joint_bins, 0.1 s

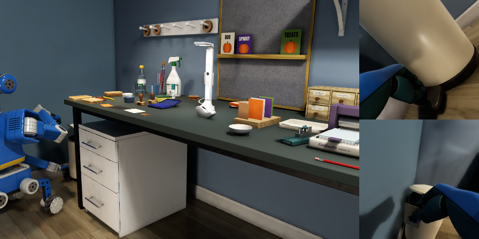R joints 69 1 -45 80 6 -93 105, 646 172 476, 37 41 -83, 83 -54 10, 0, tips 15 42 124, 21 53 125, 5 53 125. L joints 36 10 -55 44 -35 -46 104, 678 114 46, 40 9 -91, -88 -26 -40, 0, tips 14 -47 122, 22 -53 126, 4 -50 125. Torso joints 23. Base. Camera -1089 -1741 1034, 88 42 -21, 43 -90 1

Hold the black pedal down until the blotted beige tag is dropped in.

128 128 128 128 128 128 128 0 128 128 128 128 128 128 128 128 128 129 125 127 121 125 131 133 0 128 128 128 128 128 128 128 128 128 128 128 128 128
